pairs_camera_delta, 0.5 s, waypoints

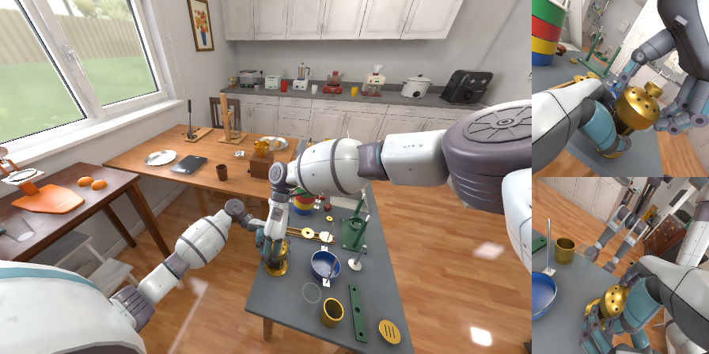R 37 241 639, -2 80 60, -36 55 -75, 73, tips 26 9 153, 30 103 154, 6 102 154. L 41 300 686, 29 85 -45, -95 19 -25, 49, tips 21 -20 153, 30 -89 154, 6 -91 155. Base. Camera 701, 0 -81 -59

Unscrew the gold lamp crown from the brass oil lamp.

R: position x=-3 y=+0 z=+4 rotation rx=+0.1 ry=-17.0 rz=-13.0 grip=+3 thumb thumb_x=+0 thumb_y=-2 thumb_z=+0 index index_x=+0 index_y=+2 index_z=+0 middle middle_x=+0 middle_y=+2 middle_z=+0 | L: position x=+1 y=+1 z=+1 rotation rx=-0.1 ry=+0.0 rz=+0.2 grip=-15 thumb thumb_x=+3 thumb_y=-33 thumb_z=-8 index index_x=-1 index_y=+19 index_z=-5 middle middle_x=+0 middle_y=+10 middle_z=-2 | base forward=+0 left=+0 turn_left=+0.0
